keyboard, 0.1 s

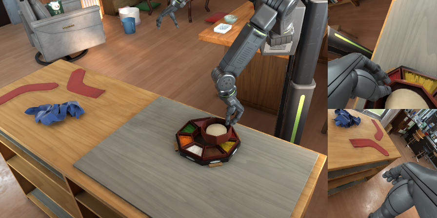R -26 546 1455, 0 100 0, -99 0 14, 81, tips 13 -10 103, 18 89 104, 3 90 105, -11 90 102, -24 88 86. L 189 717 854, -33 94 -11, -89 -35 -30, 0, tips 13 -32 105, 20 -45 105, 5 -46 105, -9 -35 47, -18 -34 43. Base. Camera 1681, -5 59 80, 100 9 0

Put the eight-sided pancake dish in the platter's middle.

L> a6 w3 e2 x1
